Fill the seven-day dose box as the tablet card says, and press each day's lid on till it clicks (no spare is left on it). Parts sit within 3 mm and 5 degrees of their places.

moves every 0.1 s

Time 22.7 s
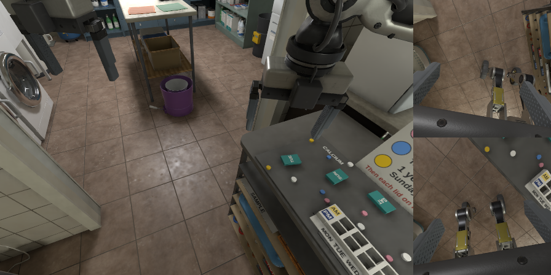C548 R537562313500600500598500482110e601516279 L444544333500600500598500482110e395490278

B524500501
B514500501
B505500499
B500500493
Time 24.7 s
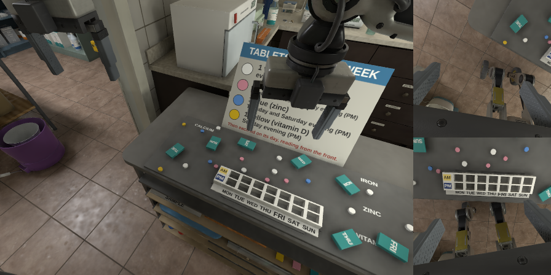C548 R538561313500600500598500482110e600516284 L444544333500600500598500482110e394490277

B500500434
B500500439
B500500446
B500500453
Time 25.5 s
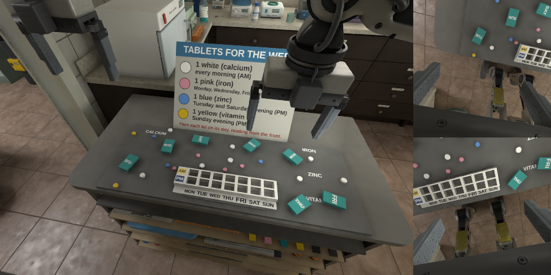C548 R538562313500600500598500482110e601516282 L444544333500600500598500482110e395490280

R499500500 L499500499
hold
hold
hold
hold
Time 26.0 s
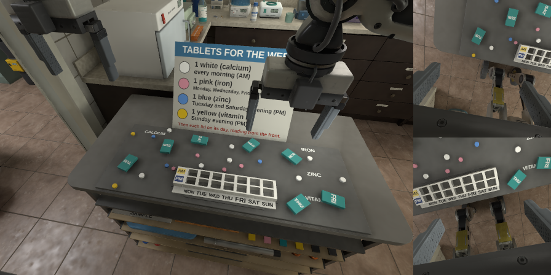C548 R537562313500600500598500482110e601516281 L444544333500600500598500482110e395491280

L499500500
L495501500500498500500
L487504500501496501500
L478507499501493502500
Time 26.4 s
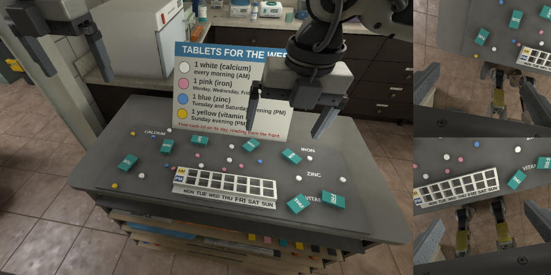C548 R537562313500600500598500482110e601516281 L440545333499600501599501486110e393492279

L471510498501491503500e488506487
L465514497501489503500e486508484
L461519495501487503500e483514482
L460524491501486503500e481520480
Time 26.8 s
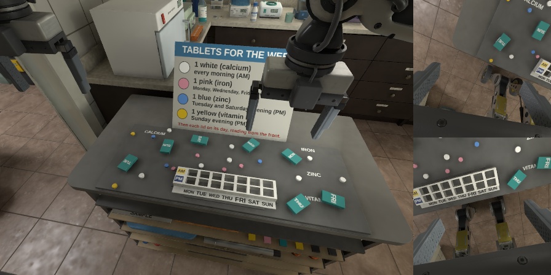C548 R537562313500600500598500482110e601516281 L424552331495600502600505504110e387496272

L462529488500485502500e481524480
L466534486499486502500e482527481
L473539485499488501500e484533484
L482543484499489500500e486537485
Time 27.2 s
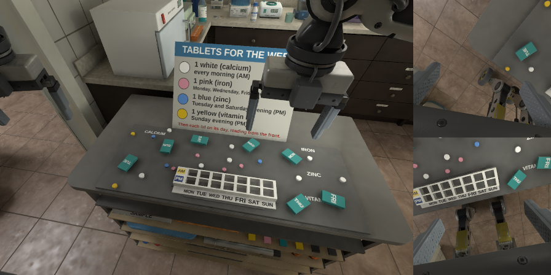C548 R538561313500600500598500482110e601516281 L410568325493600500597507524110e379509263

L492545484498491500500
L503545485498494499500e493541495
L512544487498497499500
L521540490499499498500e501539503
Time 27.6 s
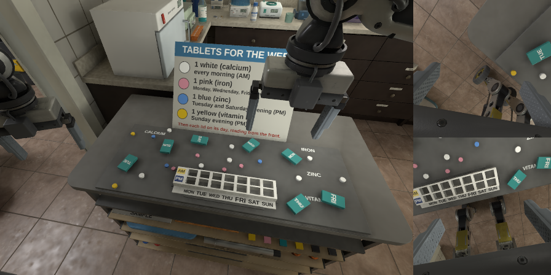C548 R538561313500600500598500482110e601516281 L413588319495600496595506532110e376528261

L527536492500501498500e504534506
L531530496501502498500e507532510
L532525496501503498500e508529510
L530519497502504498500e509524510
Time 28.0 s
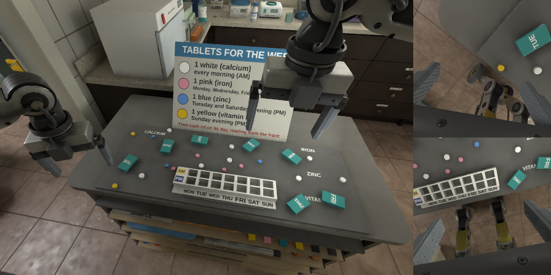C548 R537562313500600500598500482110e601516281 L426600317498600498596503528110e378542264

L527515498502504498500e508519509
L523511499501503498500e507514509
L517507499501503499500e505509507
L510503499
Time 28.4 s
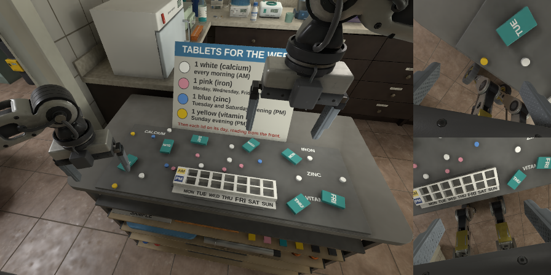C548 R538561313500600500598500482110e601516281 L435604316500600500597501524110e382549268

L504501500
hold
hold
R511507501500501500460 L500504500500500499460
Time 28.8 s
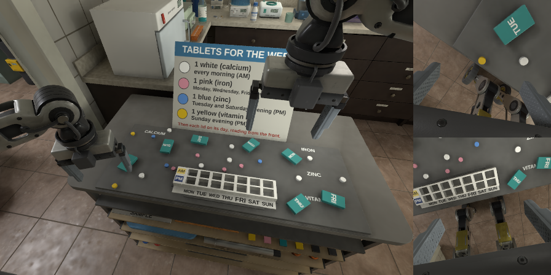C548 R538562313500600500598500482107e601516281 L436605316500600500597500524110e382550269

R523514503500502500460 L500509500501500499460
R535521504500504500460 L500513499501500500460
R543526505500506500464 L499515499500500500461
R546529506500507500500 L500514500
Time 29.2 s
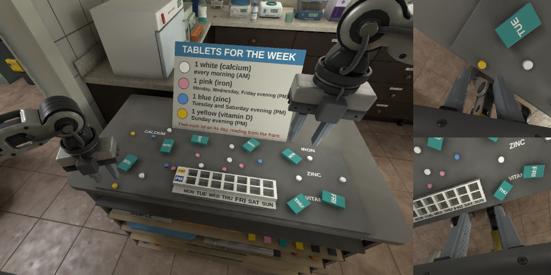C548 R554572316500600500597500474034e610522274 L436610316501600500597499524032e382551268

R547529506500508500500 L500511500
R548529506500509500500 L500506500
R548529505500510500500
R547529505500510500500
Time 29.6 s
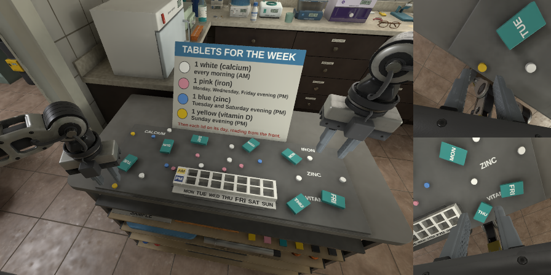C548 R575585318499600499592500461034e620528263 L436613316501600500597499524032e382552267

R547528506501510500500e511508481
R547529506501509499500e509507483
R546531505500509499500e506507488
R540535505500508500500
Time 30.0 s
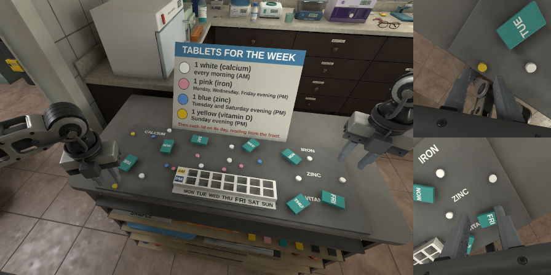C548 R595598321500600500586500449034e624532256 L436613316501600500597499524032e382552267

R533538505501507500500
R520536502501505500500
R508529501500503499500
R501516501
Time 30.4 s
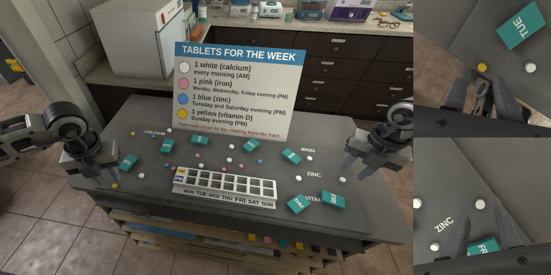C548 R603612321500600500582500443034e623537255 L436613316501600500597499524032e382552267

hold
hold
hold
hold
L500512501
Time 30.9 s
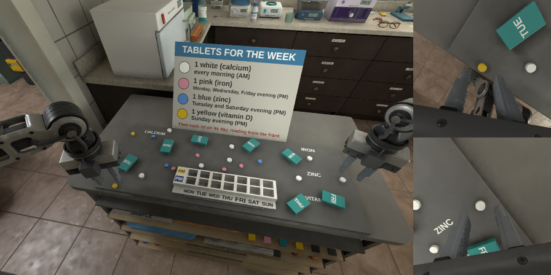C548 R603613322500600500582500443034e623538255 L436613316501600501597499524032e382552267

L500522501
L500520500
L499513500
L500506500
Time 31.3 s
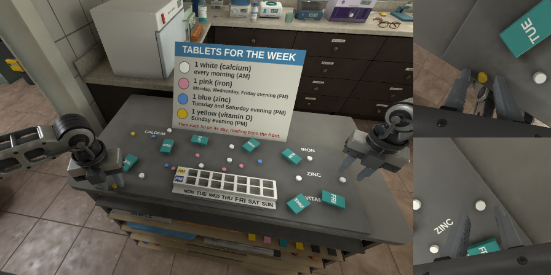C548 R603613322500600500582500443034e623538255 L436621316501600500597499524032e384555267

hold
L500500500
hold
L500500500500500501468
hold
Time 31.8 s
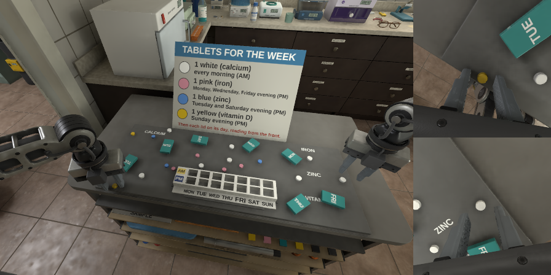C548 R603613322500600500582500443034e623538255 L436621316500600500597500524017e384555267

hold
hold
L500498500
L500488500
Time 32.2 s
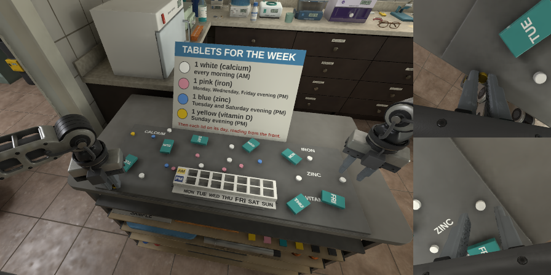C548 R603613322500600500582500443034e623538255 L436620316500600500597500524012e384555267

L503476500
L516470499
L532470498
L545480497
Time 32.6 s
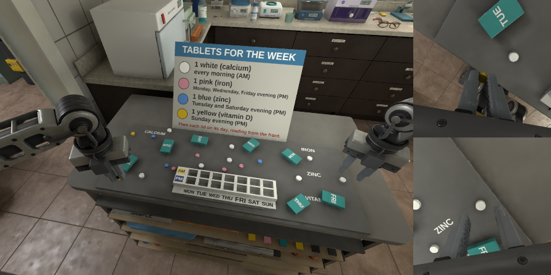C548 R603613322500600500582500443034e623538255 L445608316500600501597500524012e386556271

L552492496
L555498496e538523533
L556500496e537510536
L556500496e537501537
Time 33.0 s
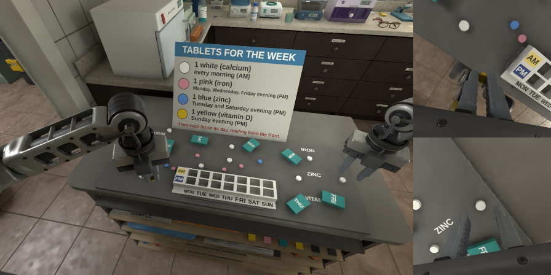C548 R603613322500600500582500443034e623538255 L470607314499600500597501524012e402566286

L555500496e539496536
L555500496e541494534
L555500496e544493530
R500500500 L555500496e547494525
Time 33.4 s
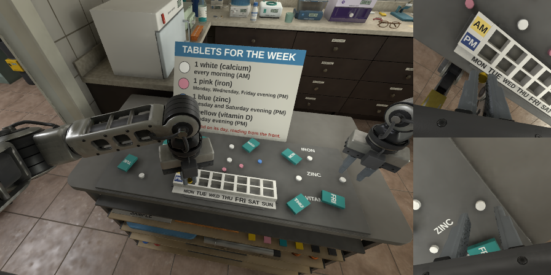C548 R603613322500600500582500443034e623538255 L494607312499600500597501524012e421564301

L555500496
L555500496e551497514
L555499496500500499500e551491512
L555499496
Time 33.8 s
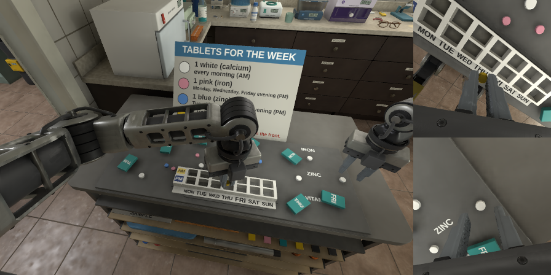C548 R603613322500600500582500443034e623538255 L518607311499600500597501524012e444561308

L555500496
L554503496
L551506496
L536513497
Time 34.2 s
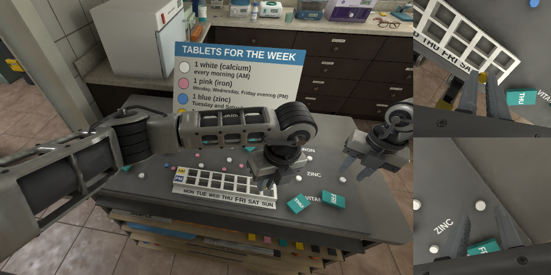C548 R603613322500600500582500443034e623538255 L541609309499600500597501524012e467559307

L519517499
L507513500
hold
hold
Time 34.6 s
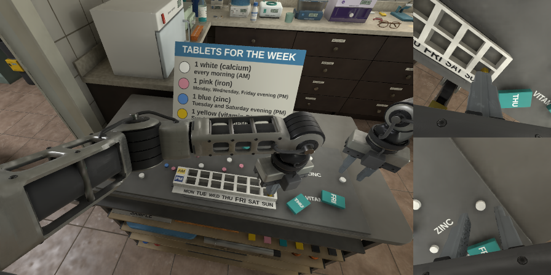C548 R603613322500600500582500443034e623538255 L544613309500600500597500523000e472560305

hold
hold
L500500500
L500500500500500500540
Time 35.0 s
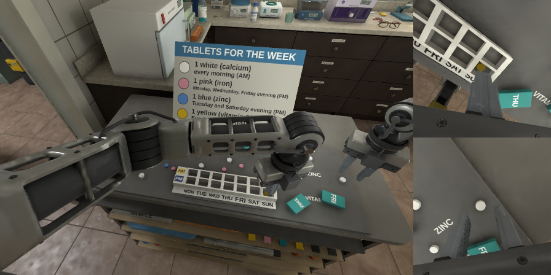C548 R603613322500600500582500443034e623538255 L544613309500600500597500524000e472560305

L499497497500497500540
L498493493500493500540
L498493491500482500535
L498497491500469500500
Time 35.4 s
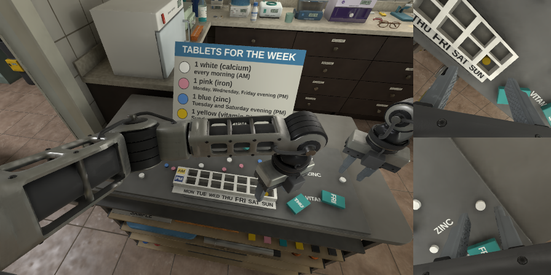C548 R603613322500600500582500443034e623538255 L543610306500600500590500543066e471560305

L498499492500462500500
L498500493500460500500
L498501493500459500500e500514491
L499501492500459500500e500510494
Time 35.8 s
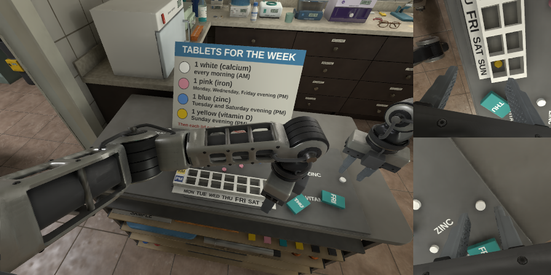C548 R603613322500600500582500443034e623538255 L542611302500600500549500587066e471565302

L499504492500465500500e499504498
L498508494500474500500
L498508496500484500500
L500504498
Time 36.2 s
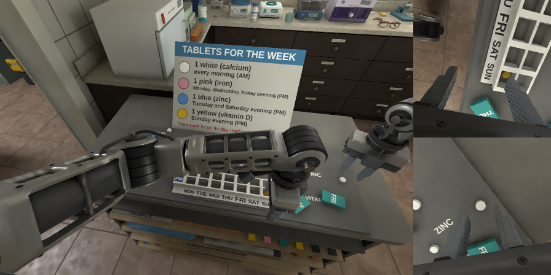C548 R603613322500600500582500443034e623538255 L542613300500600500517500599066e470568300

L500501499500499500500
hold
L500500500
L500503500
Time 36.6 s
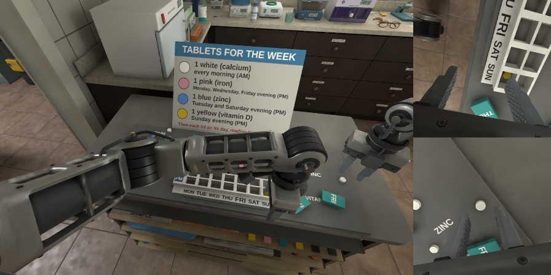C548 R603613322500600500582500443034e623538255 L542613300500600500517500599066e470568300

L501508500
L500512500
L500512500
L500510500
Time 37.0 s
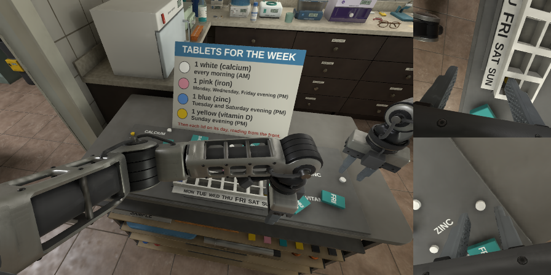C548 R603613322500600500582500443034e623538255 L542618300500600500517500599066e470569299

L500506500
L500503500
hold
L501501500
L503501499
